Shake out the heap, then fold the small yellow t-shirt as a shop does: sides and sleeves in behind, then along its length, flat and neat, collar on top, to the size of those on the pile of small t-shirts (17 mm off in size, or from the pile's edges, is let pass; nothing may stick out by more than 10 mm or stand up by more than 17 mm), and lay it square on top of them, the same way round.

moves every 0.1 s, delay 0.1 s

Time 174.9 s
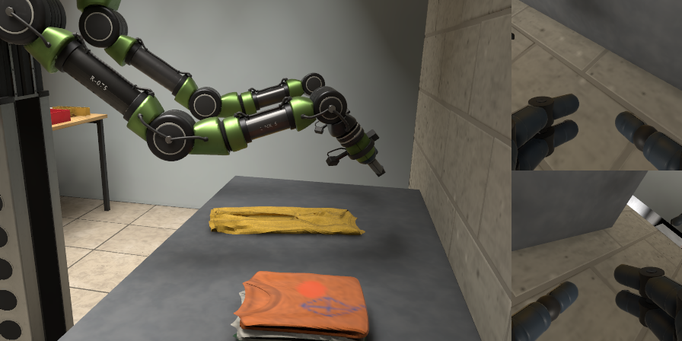C515 R573563516550549571461440569029t500476646i512522647m488522647e453542484 L577562575550552430538559571029t500524645i512477647m488478646e457537596

R496504503483483497500 L492505491516517497500
R495505504483483497500 L492505490517518497500
R495505504483482497500 L492505490517518497500
R495504504483482497500 L492505489517518497500
R494505504483482497500 L492506489516518498500
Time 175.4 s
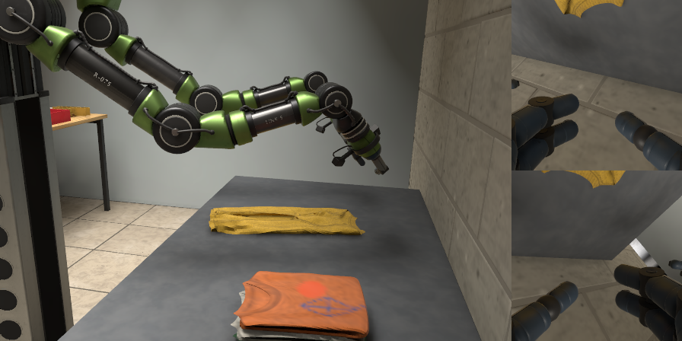C515 R572566517536563568442458570029t500476646i512522647m488522647e456538486 L574565571536566433557541571029t500524645i512477647m488478646e458535594

R495504504483482497500 L492505489516518498500
R495504504483482497500 L492505489516519498500
R495503504483481497500 L492504488517519497500
R495503504483481497500 L492504488517519497500
R495502505483481497500 L492504488517519497500
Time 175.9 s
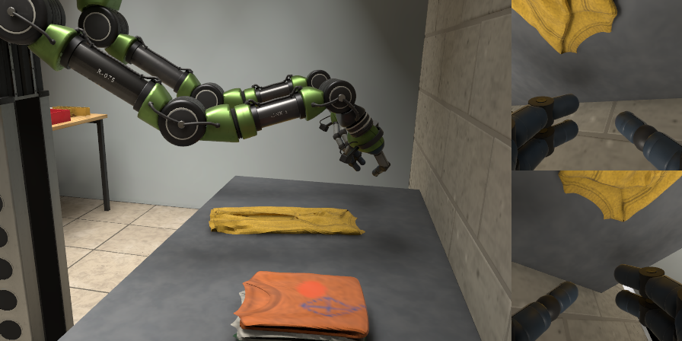C515 R570569518523577559424475561029t500476646i512522647m488522647e458535488 L571567567522578442575524562029t500524645i512477647m488478646e460533591

R495502505483481497500 L493503488517519497500
R495502505482481497500 L494503488517519497500
R496501506482481497500 L494502489517519497500
R496500506482481497500 L494501488517519497500
R496500507483481497500 L495500489517519497500
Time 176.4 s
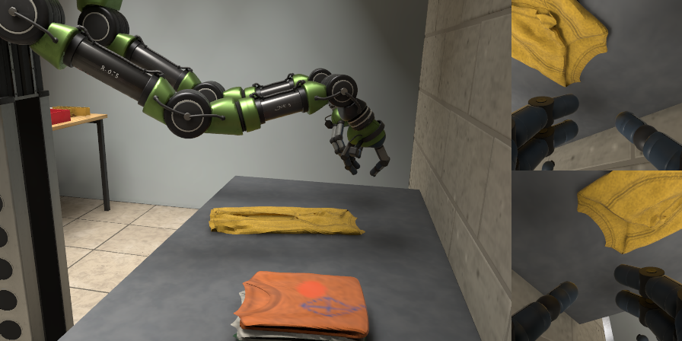C515 R569570520511590542409492541029t500476646i512522647m488522647e461530492 L569569562512590459590508542029t500524645i512477647m488478646e461532585

R497498506483481497500 L495500489517519497500
R497498507484481497500 L496499489516518498500
R498497506485483498500 L497499490514516498500
R498498505488486498500 L497499492511513498500
R498497504491490498500 L498499494508510498500
